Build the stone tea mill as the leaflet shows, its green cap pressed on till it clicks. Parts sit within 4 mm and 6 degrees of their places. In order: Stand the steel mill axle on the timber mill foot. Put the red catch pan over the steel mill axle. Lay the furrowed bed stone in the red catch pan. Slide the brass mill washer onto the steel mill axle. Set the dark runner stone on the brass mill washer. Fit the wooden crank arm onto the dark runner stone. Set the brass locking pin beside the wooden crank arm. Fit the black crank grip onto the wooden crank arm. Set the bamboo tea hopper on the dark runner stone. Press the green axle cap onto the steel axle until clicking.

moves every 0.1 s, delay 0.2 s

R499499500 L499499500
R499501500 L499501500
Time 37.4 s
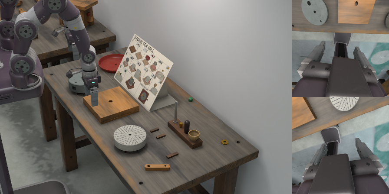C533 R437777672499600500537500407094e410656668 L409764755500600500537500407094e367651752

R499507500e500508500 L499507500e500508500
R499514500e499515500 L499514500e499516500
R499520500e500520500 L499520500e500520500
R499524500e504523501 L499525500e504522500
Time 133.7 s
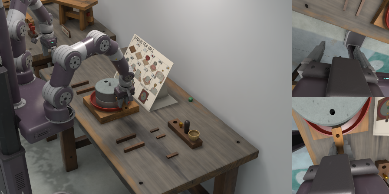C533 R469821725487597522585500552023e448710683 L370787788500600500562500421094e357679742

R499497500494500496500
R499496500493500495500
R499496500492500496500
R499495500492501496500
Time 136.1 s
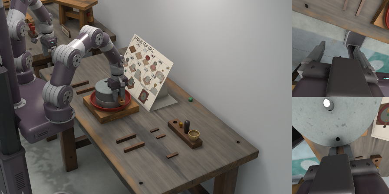C533 R464818732500600500586500551023e440709694 L370787788500600500562500421094e357679742

hold
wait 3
R499499499
hold
hold
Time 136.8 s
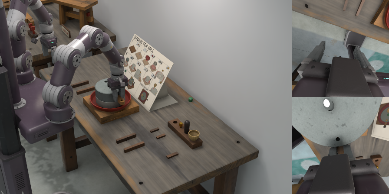C533 R464818732500600500586500551023e440709694 L370787788500600500562500421094e356679742

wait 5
R500499499500500500517
hold
hold
hold
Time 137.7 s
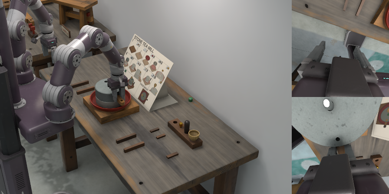C533 R464818732500600500586500550040e440708694 L370787788500600500562500421094e356679742

R499498499
R499493500501500500500
R499485501
R499475500
R499469499
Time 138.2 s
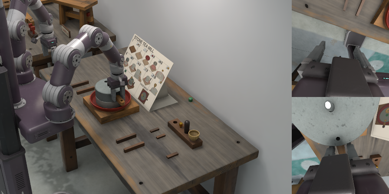C533 R464816733500600501586500550040e440708693 L370787788500600500562500421094e356679742

R500473499
R500481499
R500491499
R500498499500500501500
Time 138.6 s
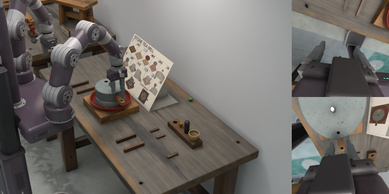C533 R463805733500600501586499550040e437701689 L369787788500600500562500421094e357679742

hold
hold
B500499501
B503494510
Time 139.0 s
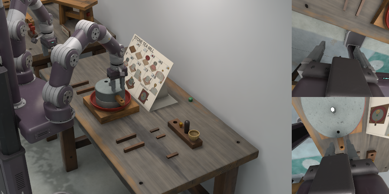C533 R463804733499600501586500550040e437700689 L370787788500600500562500421094e357679742

R500499498 B509485527
B515475543
B519467555
B521464560
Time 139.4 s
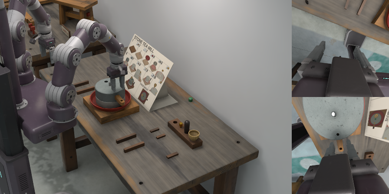C533 R464803737500600501583500555040e439700690 L367787786500600500566500425094e357679740

B520466557
B517472548
B511481533
B505492515
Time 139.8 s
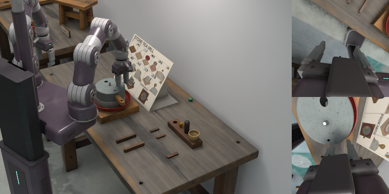C533 R469804746499600501573500569040e451700697 L365787778499600500578500437094e361679732

hold
hold
hold
hold
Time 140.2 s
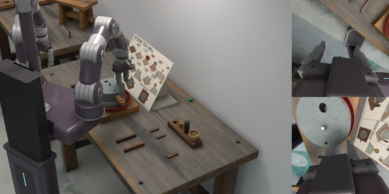C533 R468803749499600501570500572040e455700700 L363787777500600500581500441094e363679729

R502500499
hold
hold
L499499498
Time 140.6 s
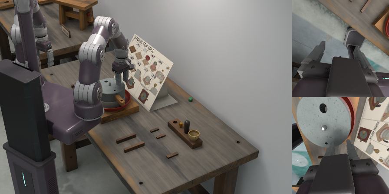C533 R469804750499600500570500572040e455700700 L363787777500600500581500441094e363679730

hold
R501499498
R506499495
R512499491
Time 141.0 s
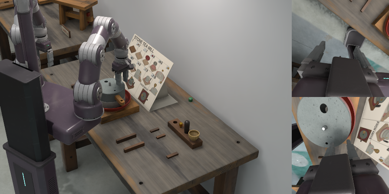C533 R468804749499600501570500572040e455700700 L363787777500600500581500441094e363679730

R523499483500502500500
R535498475500504500500
R546498469500505500500
R552499464500506499497
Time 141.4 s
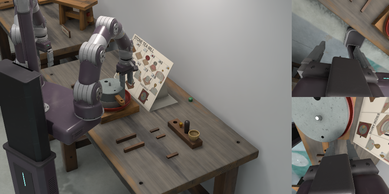C533 R476803744499600501571500570040e458699697 L363787777500600500581500441094e363679730

R554500463500506499500
R554502463499506499500 L500499499
R553505463499506499500
R553507463499505499500
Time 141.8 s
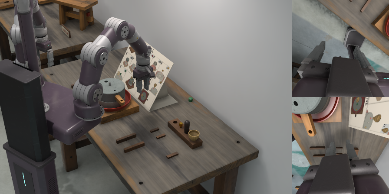C533 R499804729499600501577500564037e469698690 L363787777500600500581500441094e363679730

R553510463499506499500
R552513464499506498500
R551518465500505498500
R550523465500505499500
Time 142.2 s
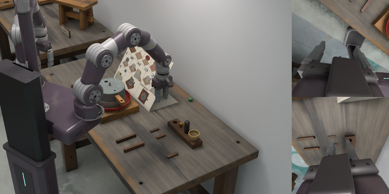C533 R522808714498600500582501557037e482702683 L363787777500600500581500441094e363679730

R541529471499504499500
R529533479
R516527489
R506519496
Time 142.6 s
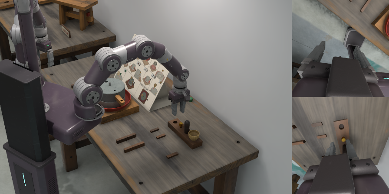C533 R541819701498600500586501552037e496713677 L364787777500600500581500441094e363679730

R501509499
hold
R499499500
hold
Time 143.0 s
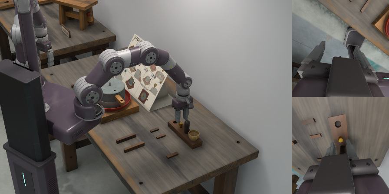C533 R544826699499600500586501552037e501720677 L364787777500600500581500441094e363679730

hold
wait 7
R498503501
R498508502501500499500
R498514502
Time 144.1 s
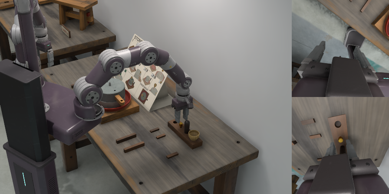C533 R544826699500600500586501552037e500720677 L364787777500600500581500441094e363679730

R498518501
R499516500
R499510500
R499504500
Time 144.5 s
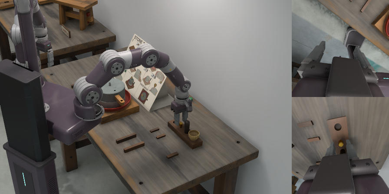C533 R544832700500600500586500552037e502724678 L363787777500600500581500441094e363679730

R499501499
hold
hold
R499499500500500500463
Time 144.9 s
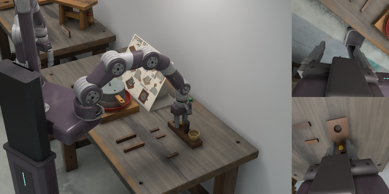C533 R544835700500600500586499552037e502727679 L363787777500600500581500441094e363679730

hold
hold
hold
hold
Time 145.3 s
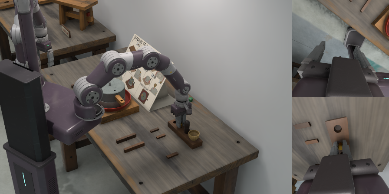C533 R543835700500600500586500552017e502727679 L364787777500600500581500441094e363679730

hold
R499491499
R499482499
R497472501
R491464503
R477460510
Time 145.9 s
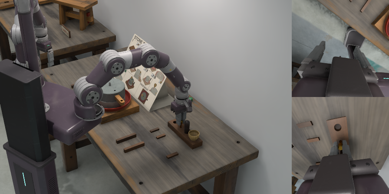C533 R543830700501600500586499552017e501724678 L364787777500600500581500441094e363679730

R461460518
R450463524
R445466527
R443469527
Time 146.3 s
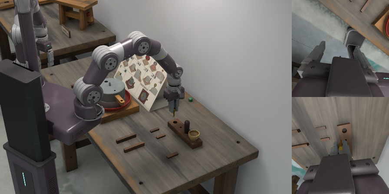C533 R531814706502600500586498552017e492709679 L364787777500600500581500441094e363679730

R442472527
R441475528
R441477528501501502500
R440480529
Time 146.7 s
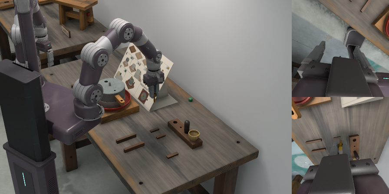C533 R507801718502600500586498551017e474696682 L363787777500600500581500441094e363679730

R439482529
R438485529
R438489529
R446499525
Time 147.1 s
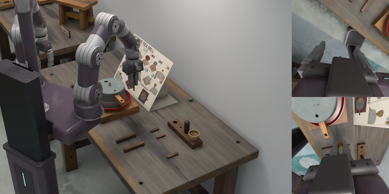C533 R481793731502600500586498551017e459689684 L363787777500600500581500441094e363679730

R457508520500500502500
R473514512
R488515504
R497509501
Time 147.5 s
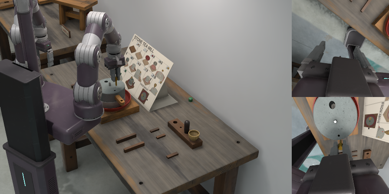C533 R459794741501600500586499551017e449690689 L363787777500600500581500441094e363679730

R500502500
hold
hold
hold
R500499498
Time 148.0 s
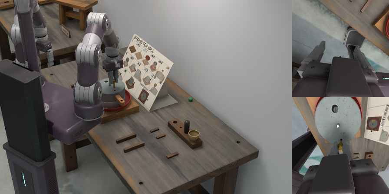C533 R458797741500600500586500551017e448692692 L363787777500600500581500441094e363679730

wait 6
R502503497
R504506496
R503507496500500501500
R501507497
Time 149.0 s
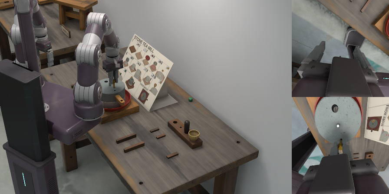C533 R458798741500600500586500551017e448692692 L363787777500600500581500441094e363679730

R501509498
R500511499
R500515499
R500517499
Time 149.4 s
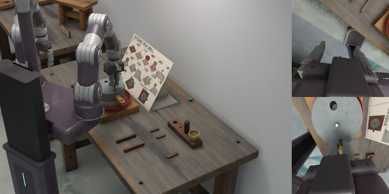C533 R459802740499600500586501551017e450694694 L363787777500600500581500441094e363679730

R500514498
R500508498
R500503499
hold
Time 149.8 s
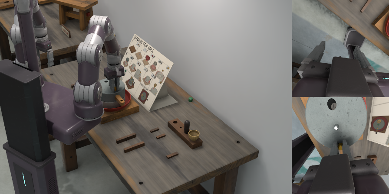C533 R459809740499600500586501551017e450698697 L363787777500600500581500441094e363679730

R500501499
hold
R500499499
hold
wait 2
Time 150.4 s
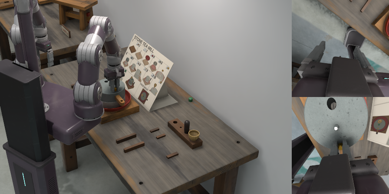C533 R459809740499600500586501551017e450698697 L363787777500600500581500441094e363679730

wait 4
R500499499500500500516
hold
hold
hold
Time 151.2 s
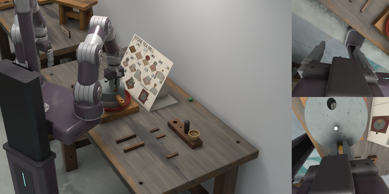C533 R459809740499600500586501551031e450698697 L363787777500600500581500441094e363679730

R500493498
R502486497
R512480492
R524477485500500500504
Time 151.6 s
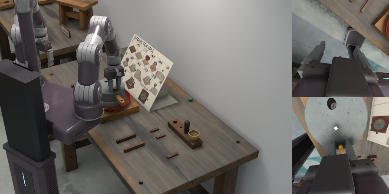C533 R459808740499600500586501551033e450698697 L363787777500600500581500441094e363679730

R539482476
R552488469500500500503
R558494466
R559498466500500499503
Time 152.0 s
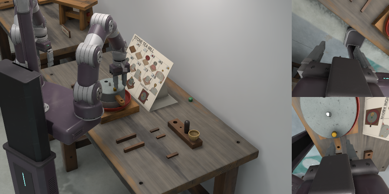C533 R469800735499600500586501551037e454692689 L363787777500600500581500441094e363679730

R558501466
R559502465499500498503
R559505464
R558508464
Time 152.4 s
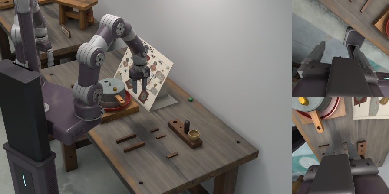C533 R495798721498600501586501551043e466691682 L363787777500600500581500441094e363679730

R558510465
R557511466499499498500
R557515466
R555518467
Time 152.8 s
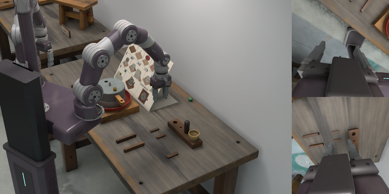C533 R520802706499600501586501551046e481696676 L363787777500600500581500441094e363679730

R548522470
R540525475
R524523485
R509517494
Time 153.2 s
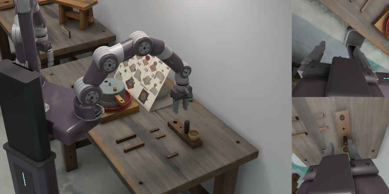C533 R544809693499600500586501552046e496708671 L364787777500600500581500441094e363679730

R502509498
hold
hold
hold
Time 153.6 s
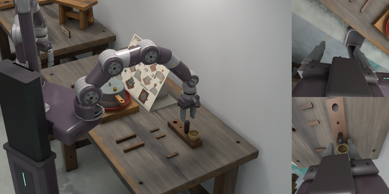C533 R551817689500600500586500552046e501715670 L364787777500600500581500441094e363679730

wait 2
R499499500
hold
R498499500
hold
R499499500
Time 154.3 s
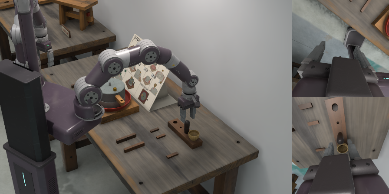C533 R551817689500600500586500552046e501715670 L364787777500600500581500441094e363679730

hold
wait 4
R499505500
R499511501
R499520501
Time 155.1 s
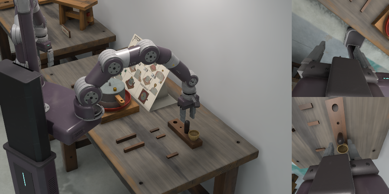C533 R550817689500600500586500552046e501715670 L364787777500600500581500441094e363679730

R499526501
R499529500
R499527499
R499521499
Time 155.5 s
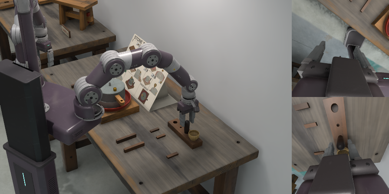C533 R550826690500600500586500552046e504721671 L364787777500600500581500441094e363679730

R499513500
R499505500
hold
hold
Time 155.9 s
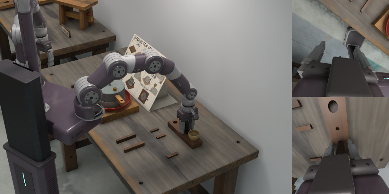C533 R550836690500600500586500552046e506728672 L364787777500600500581500441094e363679730

hold
R499499499500500500460
R499499499500500500460
R499499500500500500463
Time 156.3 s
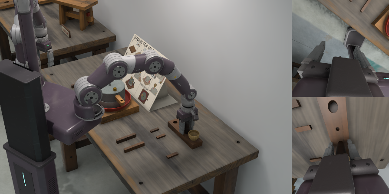C533 R550836690500600500586500552046e506728672 L364787777500600500581500441094e363679730

hold
hold
R500499499
hold
hold
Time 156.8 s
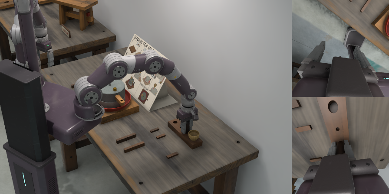C533 R550836690500600500586500552027e506728672 L364787777500600500581500441094e363679730

hold
R499492500
R499484500
R496474501
R491466503
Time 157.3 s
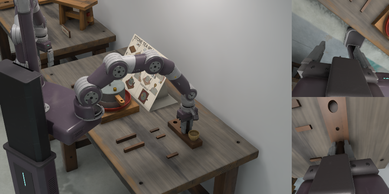C533 R550835690500600500586500552027e506727672 L364787777500600500581500441094e363679730

R477462509
R462463516
R452466520500500501500
R447469522
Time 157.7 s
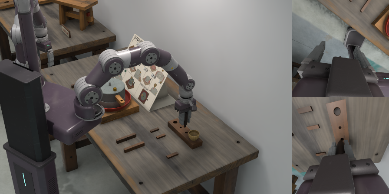C533 R546822692501600500586499552027e500715672 L364787777500600500581500441094e363679730

R444472524
R444476524
R443478524
R442480524
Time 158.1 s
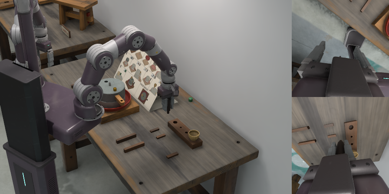C533 R524808701501600500586499552027e484700676 L363787777500600500581500441094e363679730

R440483525
R441486525
R439489525501500502500
R441494524
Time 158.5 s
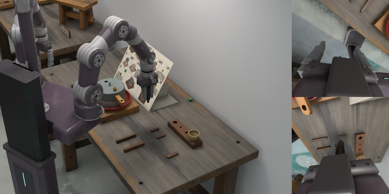C533 R499800712502600500586499552027e467690678 L363787777500600500581500441094e363679730

R450503520
R460512516
R477516509
R491514503
